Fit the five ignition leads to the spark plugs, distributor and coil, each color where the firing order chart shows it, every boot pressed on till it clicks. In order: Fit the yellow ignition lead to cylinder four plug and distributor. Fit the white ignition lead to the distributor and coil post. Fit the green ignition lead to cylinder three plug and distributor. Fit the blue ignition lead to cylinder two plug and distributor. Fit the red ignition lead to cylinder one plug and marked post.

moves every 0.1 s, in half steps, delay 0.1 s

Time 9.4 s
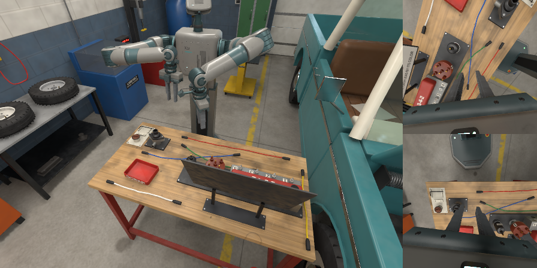C542 R458662494496600492588500452036e380604520 L503667443507600502469500595037e570574481

R365500470487542511500 L413506537506500487500
R365500470488542513500 L413506537504500485500
R365500470488542513500 L416506535504500485500
R365498472488540513500e447480560 L416506535504500485500
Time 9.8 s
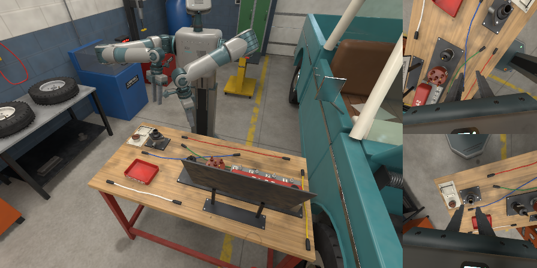C542 R436662489487598486573500432036e367604531 L488668449515599505469500595037e553575479

R364496474490540514500e451470559 L416508535504500485500
R368494475490540514500e459472553 L418510536504500485500
R374494475492538514500 L423512533504500486500
R394498478493532512500 L436518528503500490500
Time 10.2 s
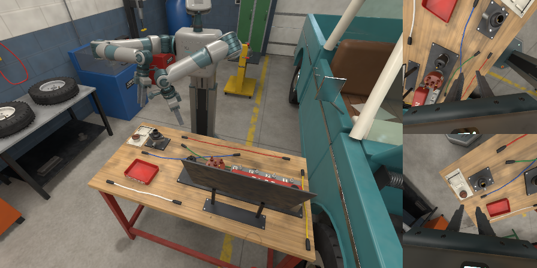C542 R413662484477596485556500417036e358601540 L474669454524597508469500595037e533578481

R418498482495524509500 L451522522
R451498489497514505500 L472516513
hold
L499502504
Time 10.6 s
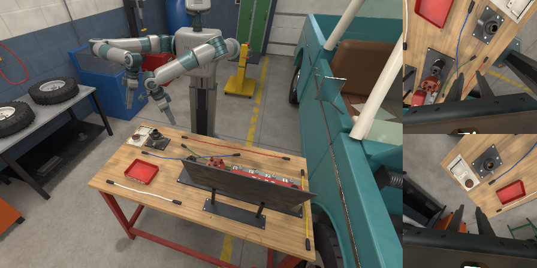C542 R398662480470594486543500410036e354601545 L465672458529595509469500595037e521582483

hold
R501498502
hold
hold
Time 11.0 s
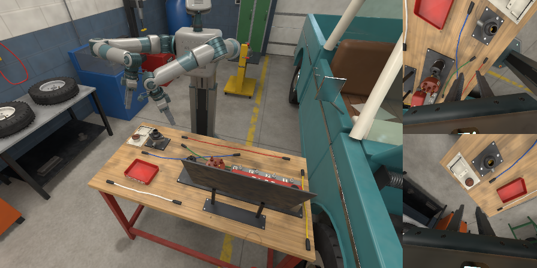C542 R397662480469594486541500409036e354601546 L464673458528595509469500595037e521583483

hold
R506496502 L506498500
L508498500
hold
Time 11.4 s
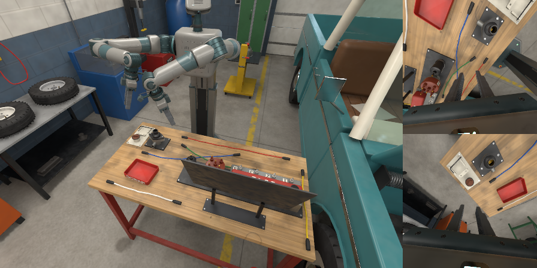C542 R397662480469594486541500409036e354601546 L464673458528595509469500595037e521583483

R503496503
hold
hold
B501500501
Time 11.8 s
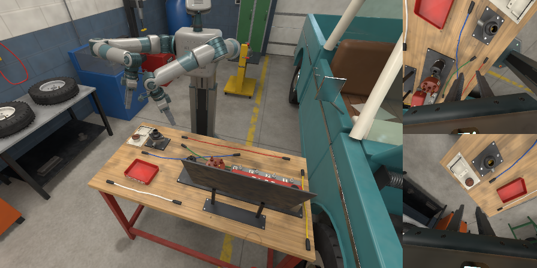C542 R397662480469594486541500409036e354601546 L464673458528596509469500595037e521583483

B505502507
R504498501 B511504517
B518507528
B524510538
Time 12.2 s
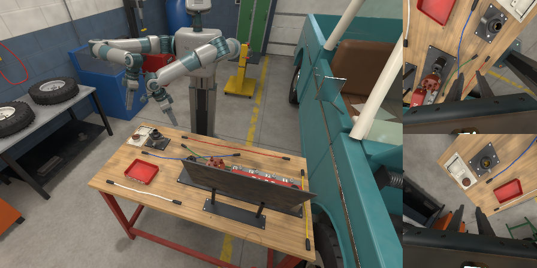C542 R401661474470594484545499410036e356601540 L469673454528595509466501594037e524583481

B530512547
B535514555
B539517563
B543519569
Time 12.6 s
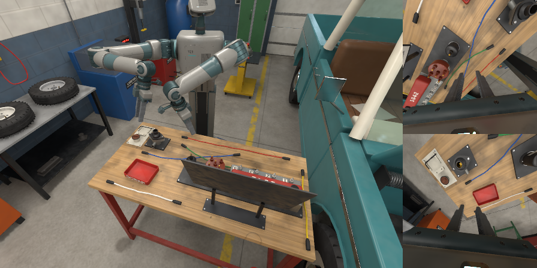C542 R425662446472594481557500418036e369601508 L495673436526595514453500588037e544583472

B546521575
B549522579
B550523581
B551523582
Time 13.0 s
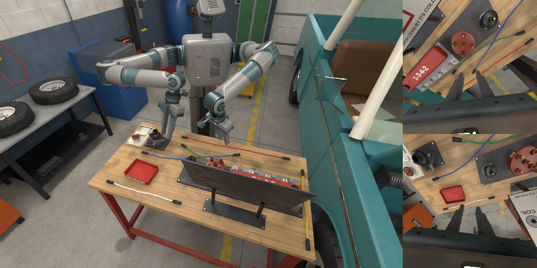C542 R468662412477594475574500432036e398601461 L539673418523595519434500575037e577583464

B551523582
B550522581
B548521578
B545520573
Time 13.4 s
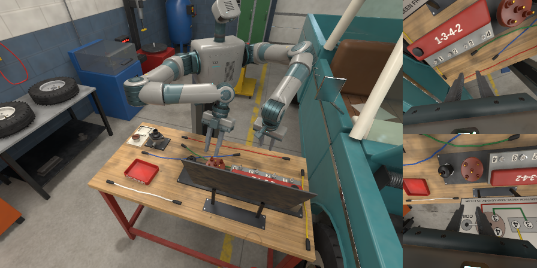C542 R521662386484594470588500452036e442601418 L589673409517595524418500558037e615583463

B542518567
B538516561
B533514553
B528512544
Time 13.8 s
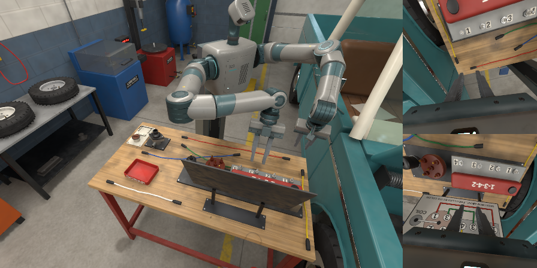C542 R568662376490594468595500470036e485601391 L629673411512596527409500541037e646582469

B522509535
B516506525
B509503515
hold
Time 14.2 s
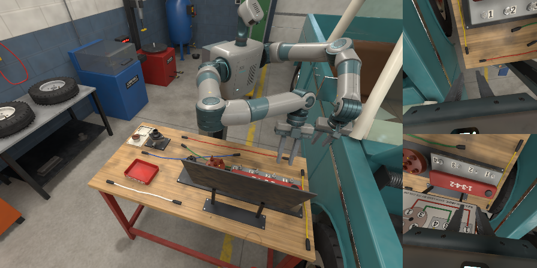C542 R591662374493594467598500478036e511601380 L649673415509596528405500532037e662582475

hold
hold
hold
hold
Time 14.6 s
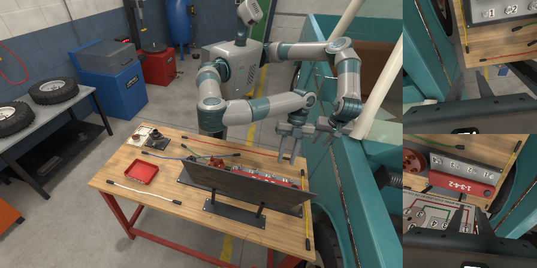C542 R591662374493594467598500479036e513601379 L649673415510596528405500532037e663582476

hold
hold
hold
hold
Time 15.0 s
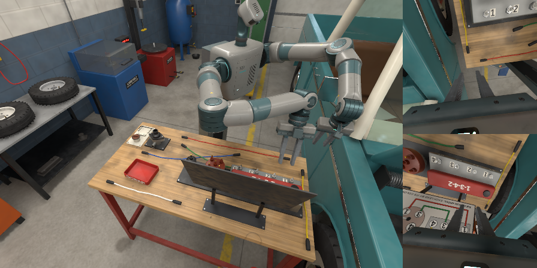C542 R592662374493594467598500479036e513601379 L650673415510595528405500532037e663583475

hold
hold
hold
R501500504 L501502504
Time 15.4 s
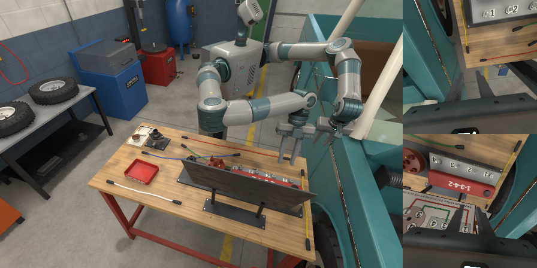C542 R591662374493594467598500479036e513601379 L649673415510595528405500532037e663583475

R499512504e502518499 L499512504e497522495
R499530504e502534499 L499530504e497540495
R499550502e502552499 L499548504e497556495
R501560502e504560499 L501560502e497564495
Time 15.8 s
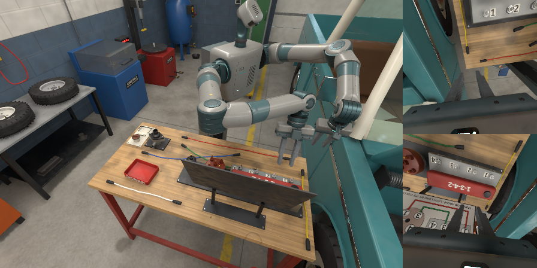C542 R591665374493594467598500479036e513603379 L649676415510596528405500532037e663585475

R501560502e504560499 L501560502e497566495
R501550504e504556501 L501550504e497562497
R499530504e502542501 L501532504e497546497
hold
